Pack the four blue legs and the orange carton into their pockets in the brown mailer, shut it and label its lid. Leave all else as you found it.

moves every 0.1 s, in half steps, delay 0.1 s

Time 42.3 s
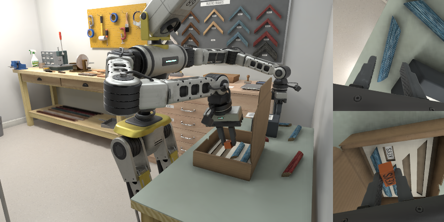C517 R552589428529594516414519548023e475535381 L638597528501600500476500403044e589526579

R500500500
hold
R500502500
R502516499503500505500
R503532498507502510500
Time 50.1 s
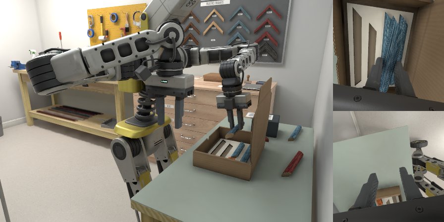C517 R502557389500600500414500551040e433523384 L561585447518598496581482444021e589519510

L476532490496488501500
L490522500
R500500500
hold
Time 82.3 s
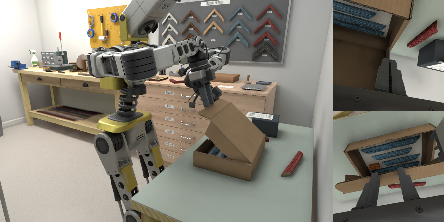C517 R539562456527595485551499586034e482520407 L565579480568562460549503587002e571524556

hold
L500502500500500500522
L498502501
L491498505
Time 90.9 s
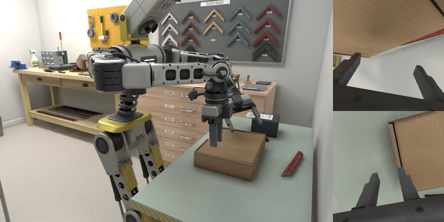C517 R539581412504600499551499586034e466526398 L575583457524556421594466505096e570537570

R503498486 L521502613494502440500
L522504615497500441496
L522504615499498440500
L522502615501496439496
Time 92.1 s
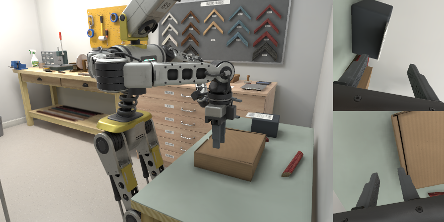C517 R539581410503600499551500586034e466526398 L591587523572501431502400500072e546541617

L514512496
L505504497502498499496
hold
L500498500500500500496
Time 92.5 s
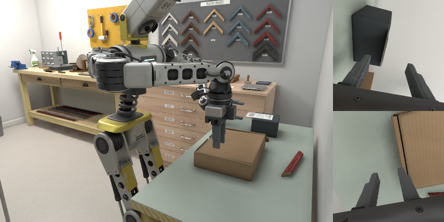C517 R539581410503600499551500586034e466526398 L593588522573500432500400500064e547543615

hold
L500500500500500500496
hold
L500500500500500500496
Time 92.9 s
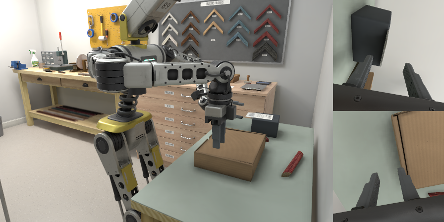C517 R539581410503600499551500586034e466526398 L593588522573500432500400500056e547543615

hold
L500500500500500500496
hold
L500500500500500500496
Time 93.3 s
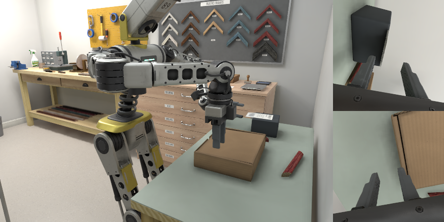C517 R539581410503600499551500586034e466526398 L593588522573500432500400500048e547543615

hold
L500500500500500500496
hold
L500500500500500500496
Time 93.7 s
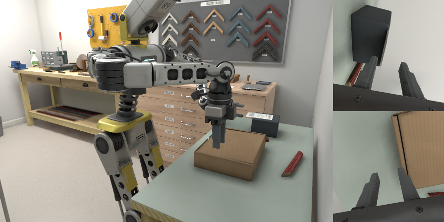C517 R539581410503600499551500586034e466526398 L593588522573500432500400500040e547543615

hold
L500502500500500500495
L509508492
L519514484499500503500
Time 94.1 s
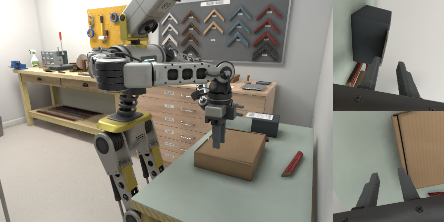C517 R539581410503600499551500586034e466526398 L593589521573500432500400500031e547544615

L524514478
L523510477
L520504479
L519502484500500500470
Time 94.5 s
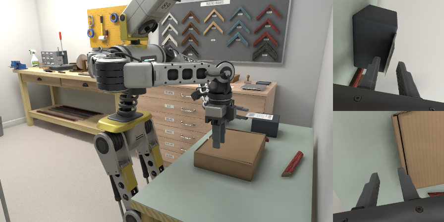C517 R539581410503600499551500586034e466526398 L598591517573500432501400500031e549547611

L513502490
L504500495
hold
hold
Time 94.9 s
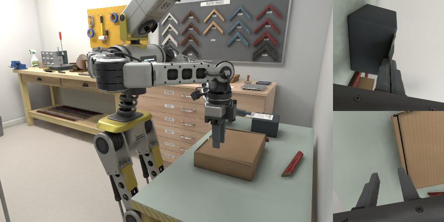C517 R539581410503600499551500586034e466526398 L600591515573500432500400500000e550548610

L500494500
L498478501
L497458502
L495450503
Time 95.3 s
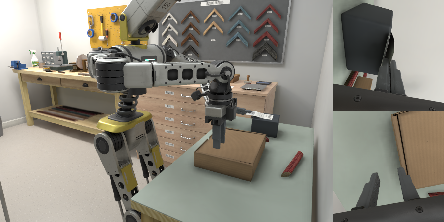C517 R539581410503600499551500586034e466526398 L600588515573501432501400500000e550546611

L491448493
L483454480501500502500
L469468456502500503500e516500484
L453482433502500503500e528520462
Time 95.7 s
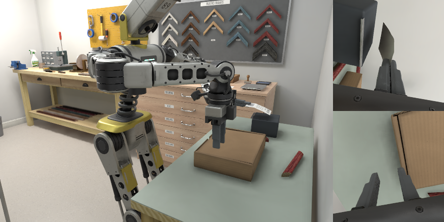C517 R539581410503600499551500586034e466526398 L597577513573502432502400500000e549542614

L442496416503502505500e533538443
L436506410503502505500e534548428
L435508408503502505500
L434508406504502507500
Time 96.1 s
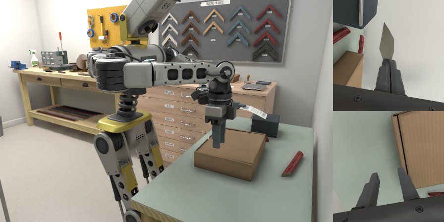C517 R539581410503600498551500586034e466526398 L582577491572506431506400497000e557552597

L434508406504500507500
L434508406504500507500e510550393
L435510408504502507500e504542390
L434510409503502505500e492540390
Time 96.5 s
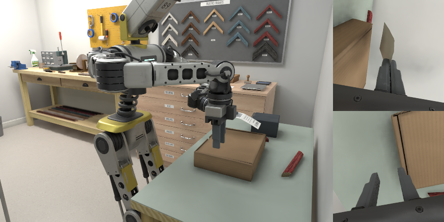C517 R539581410503600498551500586034e466526398 L568579471571512431511401494000e559563574

L438510413503502505500e482536396
R500500500 L443510420501502506500e477528407
L456508438501502506500e478520429
L470506458e484512451
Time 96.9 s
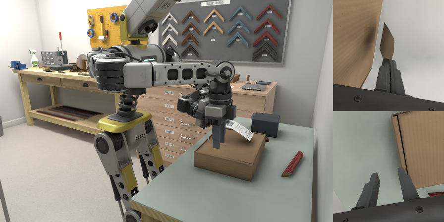C517 R539581410503600499551500586034e466526398 L556581454570516430515401492000e555570553

L485504479501500502500
hold
hold
L500500500
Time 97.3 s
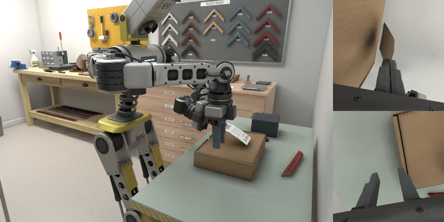C517 R539581410503600499551500586034e466526398 L554581451570517430516402491000e554571550

hold
R507500508 L500510500
R519502519 L500522500
R538504536500498500500e541494517 L500528500
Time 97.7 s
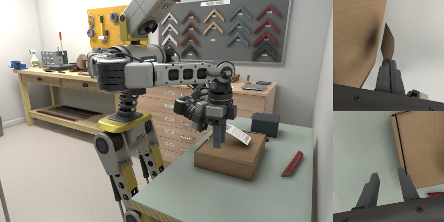C517 R541581412503600499551499586034e468526399 L554583451570517430516402491000e553572550

R553504550 L500528500
R565504561 L498526501
R568506566 L497526502
R568508566 L495524503
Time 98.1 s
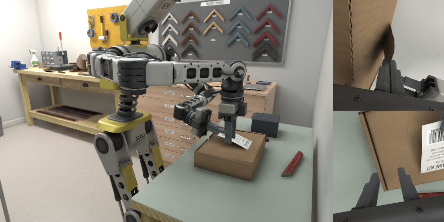C517 R554582425503600499550500586034e483526407 L553589451570517430516402491000e552574551

R567512565 L493520504
R556522558 L495514503
R542534547e544512546
R531540535
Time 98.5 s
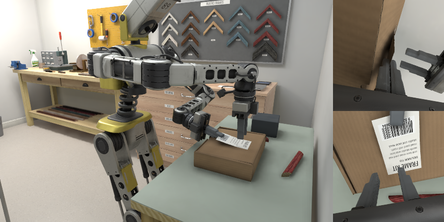C517 R567587438503600499550500586034e495528419 L552592451570517430516402491000e550575551

R524542528
R515538517
R506532506 L500500500500500500514
R500520500 L500496500
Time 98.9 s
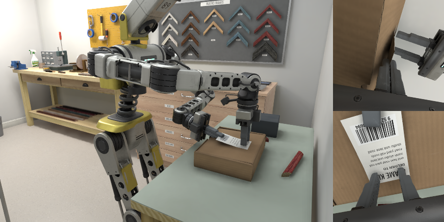C517 R570595442503600499550500586034e499533424 L552592451570517430515402492014e550575551

R499510498 L498498501
L498496504
R499510498 L492490507
L481488516
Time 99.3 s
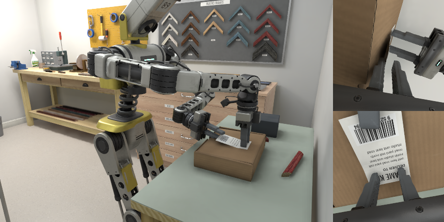C517 R570595442503600498550500586034e499533424 L552591452570517430516402492014e551574552

L476490526
L468488533e500504512
L464484538e501504513
R497500499 L476484542
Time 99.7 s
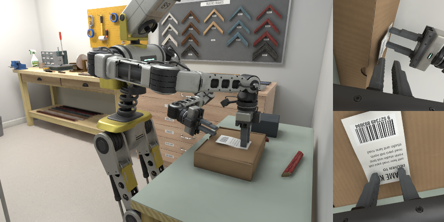C517 R570595442503600498550500586034e499533424 L546588458569517430516402491014e550575554

R492488502 L496484547
R473482514 L519484554
R453486526e475488466 L538486559
R456502524e476496472 L548486560
